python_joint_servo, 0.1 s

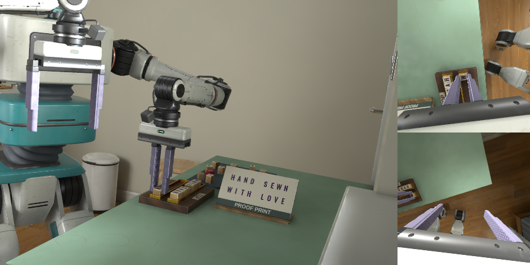R joints 110 37 -91 105 -71 96 -111, 417 -141 227, 0 0 -100, 0 -100 0, 128. L joints 70 42 -77 116 -103 96 7, 393 154 45, 0 0 -100, -90 -43 0, 21. Torso joints 301. Base. Camera 1331 -632 418, -71 68 -17, 68 73 11
right.servo_j([1.927, 0.646, -1.591, 1.835, -1.243, 1.683, -1.936])
right.gripper.move(0.128)
left.servo_j([1.224, 0.725, -1.341, 2.022, -1.805, 1.676, 0.128])
left.gripper.move(0.021)
torso.move(0.301)
base.move(0.000, 0.000, 0.000)

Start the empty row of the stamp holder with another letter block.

left.servo_j([1.222, 0.726, -1.342, 2.022, -1.806, 1.674, 0.128])
left.gripper.move(0.036)
